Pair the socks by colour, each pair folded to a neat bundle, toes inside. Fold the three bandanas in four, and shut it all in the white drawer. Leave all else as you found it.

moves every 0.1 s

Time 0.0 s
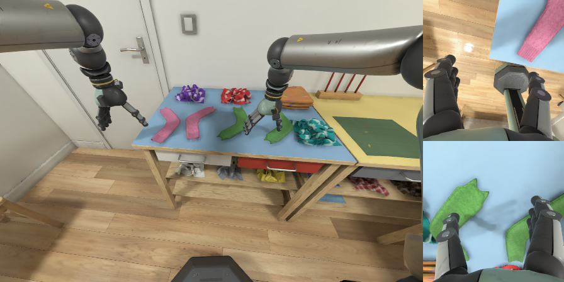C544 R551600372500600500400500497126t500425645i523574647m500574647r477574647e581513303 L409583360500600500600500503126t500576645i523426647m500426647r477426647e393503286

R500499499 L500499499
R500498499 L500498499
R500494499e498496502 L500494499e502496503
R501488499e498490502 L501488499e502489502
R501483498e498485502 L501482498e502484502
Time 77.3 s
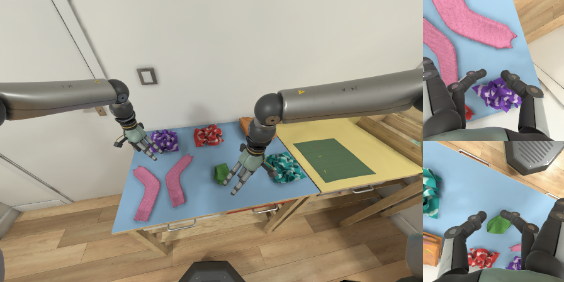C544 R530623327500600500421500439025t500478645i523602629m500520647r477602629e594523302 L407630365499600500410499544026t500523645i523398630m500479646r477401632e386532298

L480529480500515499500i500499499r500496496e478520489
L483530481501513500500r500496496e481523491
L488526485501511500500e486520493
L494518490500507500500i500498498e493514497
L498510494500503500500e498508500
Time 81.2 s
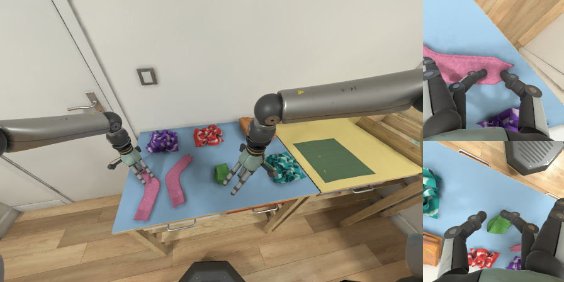C544 R530624327500600500421500439025t500478645i523602629m500520647r477602629e593524303 L397655356500600500423500564021t500520645i523399631m500482646r477400632e376547294

Lt500495500m500505500
Lt500495500m500504500
Lt500495500m500504500
Lt500495500m500504500
Lt500495500m500504500
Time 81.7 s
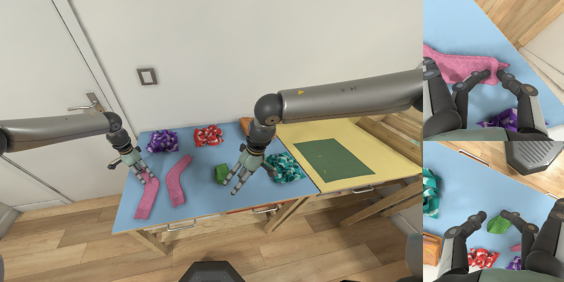C544 R530624327500600500421500439025t500478645i523602629m500520647r477602629e594524303 L397655356500600500423500564008t500514645i523400631m500488646r477400632e376547294

Lt500495500m500504500
Lt500496500m500504500
Lt500496500m500504500
Lt500496500m500504500
L500502499t500496500m500504500
Lt500495500m500505500
L501502498t500497499i500498498m500505498
L501502498t500491496i500501500m500514494r500499499
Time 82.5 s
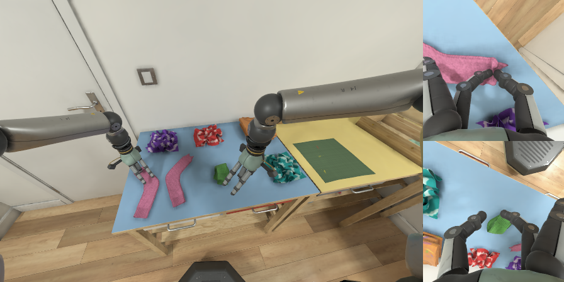C544 R530624327500600500421500439025t500478645i523602629m500520647r477602629e593524303 L397655357500600500423500564000t500509646i523400631m500491647r477400632e376547294

Lt500485493i500503503m500522489r500503502
L500501498t500483492i500505504m500524487r500506504
Li500506504r500506504
Li500506504r500503502
Li500507504r500501500
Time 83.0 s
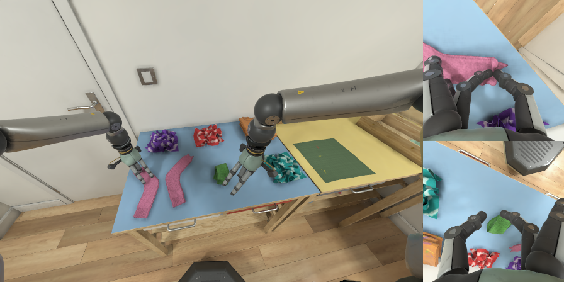C544 R530624327500600500421500439025t500478645i523602629m500520647r477602629e593524303 L397655356500600500423500564000t500509645i523408638m500492647r477412640e376547294

Li500507504r500499499
L501502499i500507504
Li500507504
Li500507503
Lr500496497
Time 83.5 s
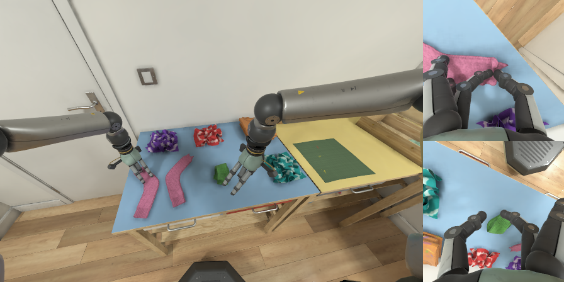C544 R530624327500600500421500439025t500478645i523602629m500520647r477602629e594524303 L397655357500600500423500564000t500509645i523419644m500492647r477416643e376547294

L500501498i500504502
hold
hold
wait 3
L501493498
L503485496
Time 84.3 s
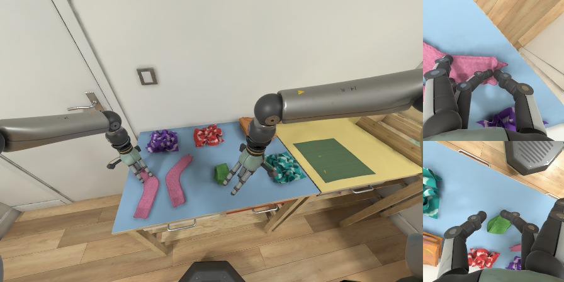C544 R530624327500600500421500439025t500478645i523602629m500520647r477602629e594523303 L397653356500600500423500564000t500509645i523423645m500492647r477416643e376547293

L505475495
L506468493500499501500
L507465492
L508466491499499500500
L510467489499498500500
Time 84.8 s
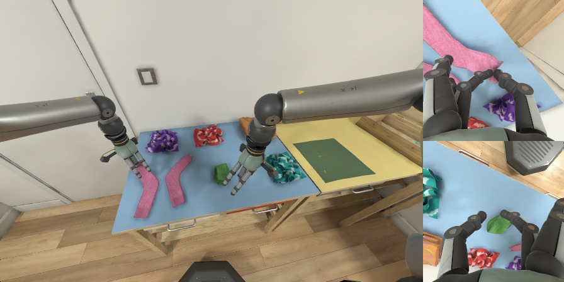C544 R530624327500600500421500439025t500478645i523602629m500520647r477602629e594523303 L401637352500600500422500563000t500509646i523423645m500492647r477416643e373539289

L511468487500498500500
L512468486500498500500e499483493
L513468485e502478494
L513469485499499500500e503477494
L514470484500498500500e503480494
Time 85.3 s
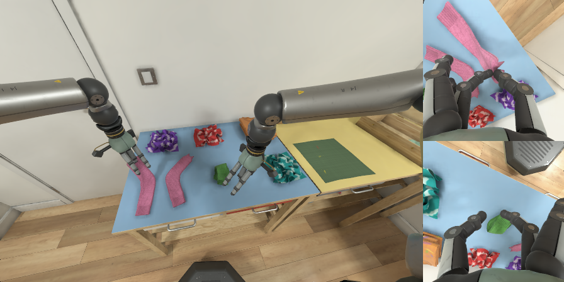C544 R530624327500600500421500439025t500478645i523602629m500520647r477602629e594524303 L408620345500600500420500560000t500509646i523423645m500492647r477416643e372529284

L514470484e504479493
L512471484499498500500e505478493
L512471485499496500500e507476492
L511471486500494500500e507478492
L510471486500489500500e506481492
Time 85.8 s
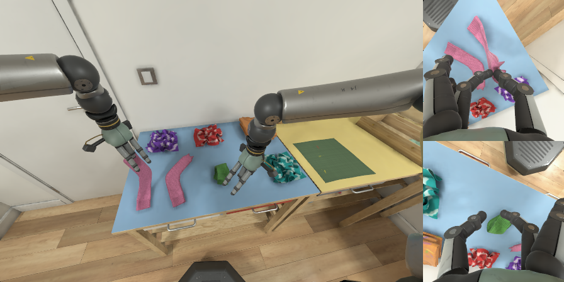C544 R530624327500600500421500439025t500478645i523602629m500520647r477602629e594524303 L414604337500600500415500553000t500509646i523423645m500492647r477416643e373517278

L510469485499485500500e507478491
L509469485499484500500e508478490
L510467485500483500500e510476488
L509468485500483500500e510477487
L509470486500484500500e510478487
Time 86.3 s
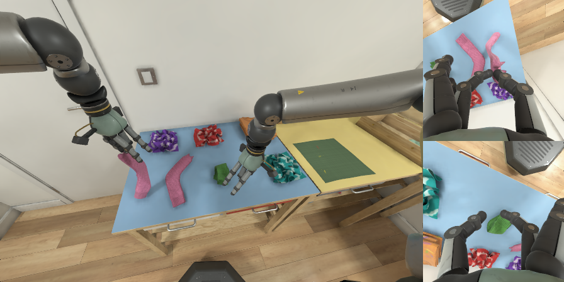C544 R530624327500600500421500439025t500478645i523602629m500520647r477602629e593524303 L419587330500600500403500524000t500508645i523423645m500492647r477416643e376505270

L509472486500484500500e509482489
L508475487499483500500
L508479489499483500500
L508483490500483500500e508489494
L508489490500484501500e509487492
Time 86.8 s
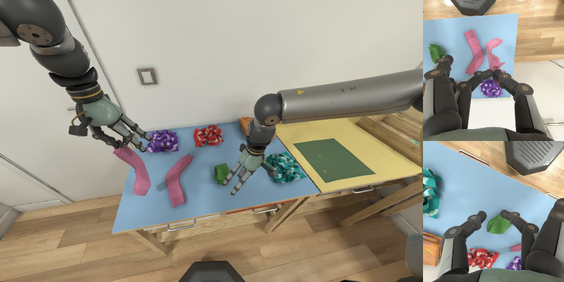C544 R530624327500600500421500439025t500478645i523602629m500520647r477602629e594524303 L424575324500600500400500492000t500508645i523423645m500492647r477416643e379497264

L508493491500484501500e506492496
L509497492500483500500e503498501
L508499494500483500500
L508500494500484500500
L509499494500484499500
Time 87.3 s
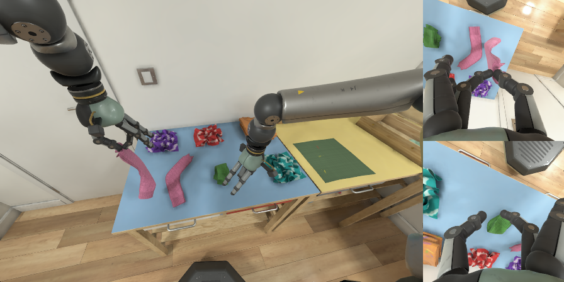C544 R530624327500600500421500439025t500478645i523602629m500520647r477602629e593524303 L428574321499600500408499461000t500508645i523423645m500492647r477416643e381495263

L509499494500484499500
L508500493500484500500
L508500494500484500500
L509500495500483500500
L509500495500483500500e504497503
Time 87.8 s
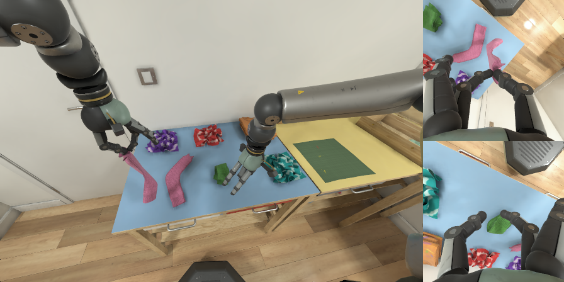C544 R530624327500600500421500439025t500478645i523602629m500520647r477602629e593524303 L433574318500600500425500434000t500508645i523423645m500492646r477416643e381496265

L509500495500484500500
L509499495500484500500
L508500496500483500500
L508500497501483500500
L508501498501484500500e507495501
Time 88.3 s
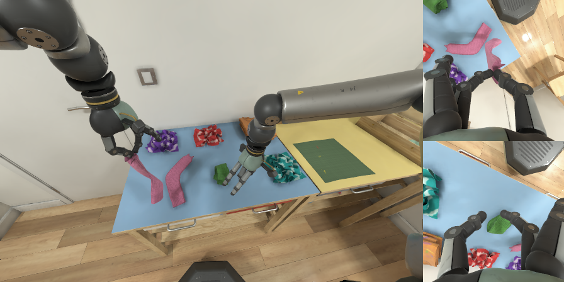C544 R530624327500600500421500439025t500478645i523602629m500520647r477602629e593524303 L438575317500600500449500414000t500508645i523423645m500492646r477416643e382496266

L509501498500484500500e510491498
L509500498500484500500e509494501
L507500499500487500500
L505500500500491500500
L503500499500495500500
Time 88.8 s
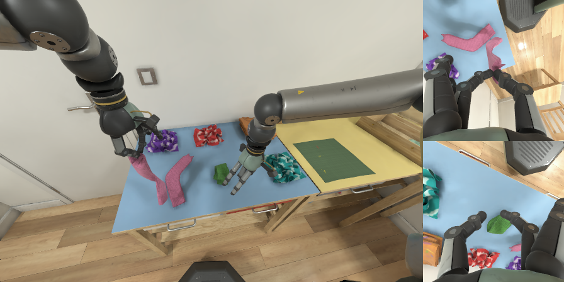C544 R530624327500600500421500439025t500478645i523602629m500520647r477602629e593524303 L441575317499600499471499404000t500508646i523423645m500492646r477416643e386493267

Lm500523488
hold
hold
hold
hold
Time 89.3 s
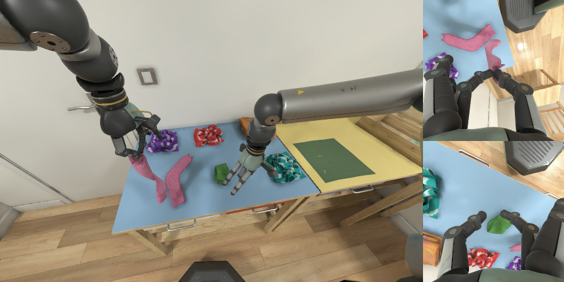C544 R530624327500600500421500439025t500478645i523602629m500520647r477602629e593524303 L441575317499600499472499404000t500508646i523423645m500493646r477416643e386493267

hold
hold
hold
hold
hold
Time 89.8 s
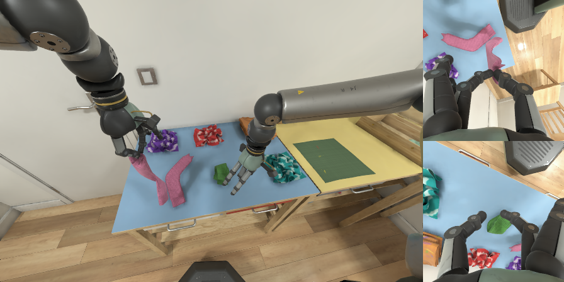C544 R530624327500600500421500439025t500478645i523602629m500520647r477602629e593524303 L441575317499600499472499404000t500508646i523423645m500493646r477416643e386493267

hold
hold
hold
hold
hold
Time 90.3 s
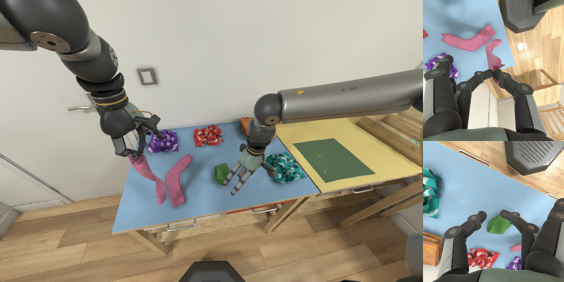C544 R530624327500600500421500439025t500478645i523602629m500520647r477602629e593524303 L441575317499600499472499404000t500508646i523423645m500493646r477416643e386493267

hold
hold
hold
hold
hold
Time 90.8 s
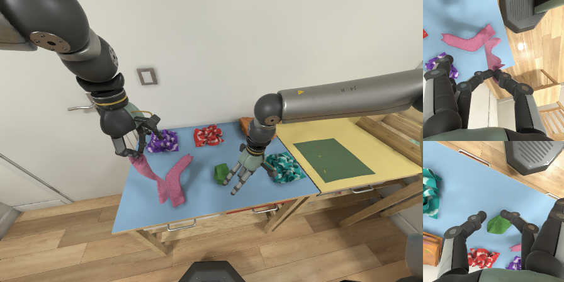C544 R530624327500600500421500439025t500478645i523602629m500520647r477602629e593524303 L441575317499600499472499404000t500508646i523423645m500493646r477416643e386493267

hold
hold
L503502499501497500500
L507504498501495500500
L511507498500493500500
L513510499500490499500
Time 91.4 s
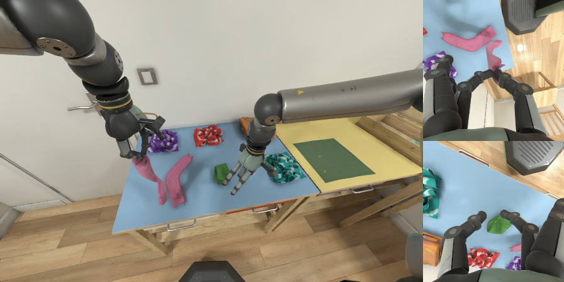C544 R530624328500600500421500439025t500478645i523602629m500520647r477602629e593524303 L444577317499600500478500402000t500508646i523423645m500493646r477416643e387494269

L514512499501489499500
L512511500501490500500
L511511500500491500500
L510513501501492499500
L509514503501494499500e499519522
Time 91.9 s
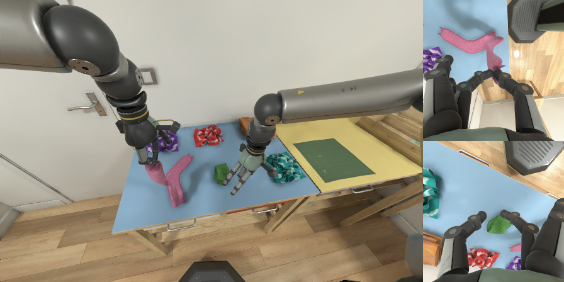C544 R530624327500600500421500439025t500478645i523602629m500520647r477602629e593524303 L451584317500600501497501400000t500509646i523423645m500493646r477416643e389496275

L508514505e495535534
L506513507500498500500e496540535
L507513507e501535530
L509512507e505523521
L510511507e508513516
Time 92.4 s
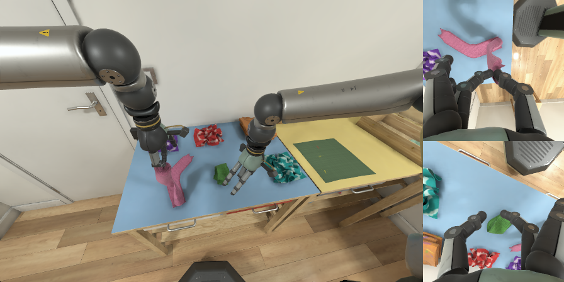C544 R530624327500600500421500439025t500478645i523602629m500520647r477602629e594523302 L455592321500600500501500400000t500509646i523423645m500493646r477416643e389513290

L510510508e510508513
L510510509
L510509509e512501508
L510508510e513495505
L509506508e512494504
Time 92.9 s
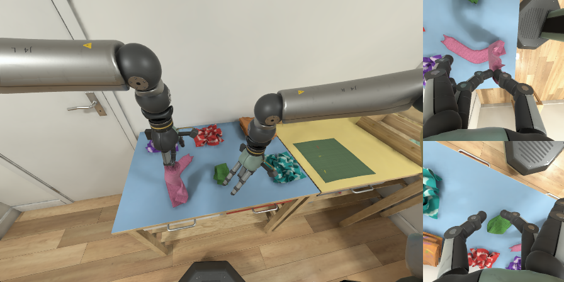C544 R530624327500600500421500439025t500478645i523602629m500520647r477602629e593523303 L460598327500600500501500400000t500509646i523423645m500493646r477416643e395514295

L506503505e508496503
L503501502e504498501
hold
hold
hold
hold
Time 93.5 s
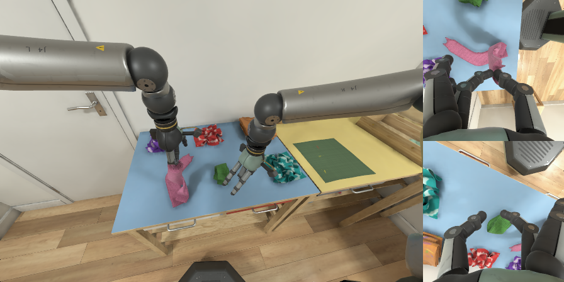C544 R530624327500600500421500439025t500478645i523602629m500520647r477602629e593523303 L462599329500600501501501400000t500509646i523423645m500493646r477416643e397513296

hold
hold
hold
L496501500
L492502502e497497497
L488503505e497492493
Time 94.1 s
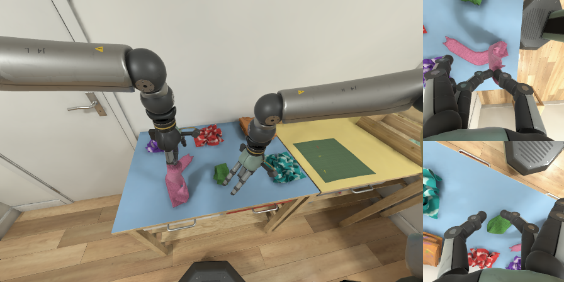C544 R530624327500600500421500439025t500478645i523602629m500520647r477602629e593523303 L460600329500600501501501400000t500509646i523423645m500493646r477416643e396512295

L486504506e496491492
L485505506e496494493
L485506507e496498496
L486506508e496502499
L488507508500499499500
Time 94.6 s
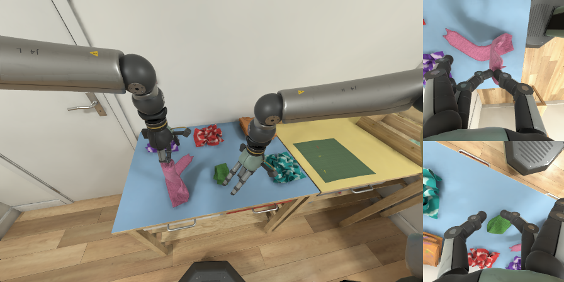C544 R530624327500600500421500439025t500478645i523602629m500520647r477602629e593523303 L452603334500600501501501400000t500509646i523423645m500493646r477416643e394510292

L489507508
L490507509500500500500
L492507509
L493508509
L494509509
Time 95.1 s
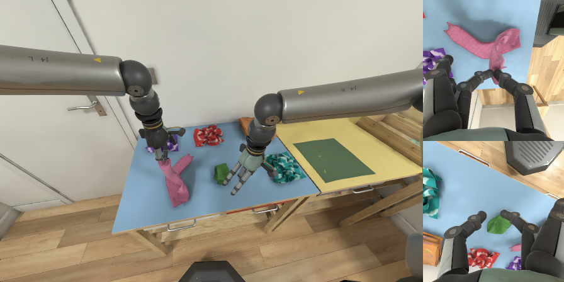C544 R530624327500600500421500439025t500478645i523602629m500520647r477602629e593524303 L447608339500600500501500400000t500509646i523423645m500493646r477416643e392513293

L494509509
L494510510
L494510511
L495511511
L496511511
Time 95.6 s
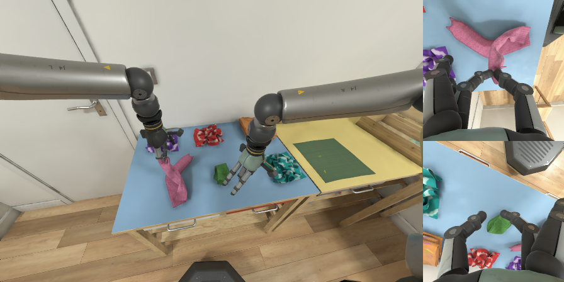C544 R530624327500600500421500439025t500478645i523602629m500520647r477602629e593523303 L444614346500600500501500400000t500509646i523423645m500493646r477416643e393517296

L496512510
L496511511
L497510509
L499507506
L500503502
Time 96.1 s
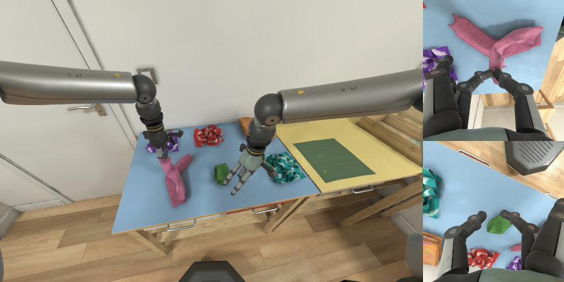C544 R530624327500600500421500439025t500478645i523602629m500520647r477602629e593523302 L442620351500600500501500400000t500509646i523423645m500493646r477416643e395521299

hold
hold
hold
hold
L501502502500502500500
